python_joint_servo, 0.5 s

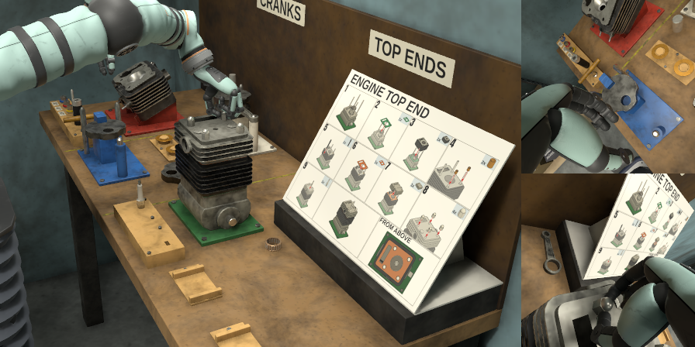R joints 114 18 -106 57 120 -104 147, 613 -37 992, -1 0 -100, 59 -81 -1, 4, tips 12 26 90, 15 48 91, 6 38 53. L joints 119 73 -104 112 -107 104 -67, 454 230 1047, -1 -42 -91, 0 -91 42, 32, tips 13 -16 105, 20 -61 105, 5 -62 105. Torso joints 238. Base. Camera 96 -1165 1477, 42 79 -44, 89 -46 2
right.servo_j([1.982, 0.315, -1.845, 0.994, 2.097, -1.818, 2.560])
right.gripper.move(0.004)
right.move_thumb(0.012, 0.026, 0.090)
right.move_index(0.015, 0.048, 0.091)
right.move_middle(0.006, 0.038, 0.053)
left.servo_j([2.083, 1.279, -1.812, 1.947, -1.860, 1.816, -1.171])
left.gripper.move(0.032)
left.move_thumb(0.013, -0.016, 0.105)
left.move_index(0.020, -0.061, 0.105)
left.move_middle(0.005, -0.062, 0.105)
torso.move(0.238)
base.move(0.000, 0.000, 0.000)

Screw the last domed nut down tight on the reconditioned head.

right.servo_j([1.946, 0.522, -1.760, 1.306, 1.734, -1.490, 2.121])
right.gripper.move(0.007)
right.move_thumb(0.013, 0.024, 0.091)
right.move_index(0.015, 0.051, 0.092)
left.servo_j([2.082, 1.278, -1.812, 1.948, -1.860, 1.815, -1.168])
left.gripper.move(0.033)
left.move_thumb(0.012, -0.016, 0.105)
left.move_index(0.020, -0.061, 0.106)
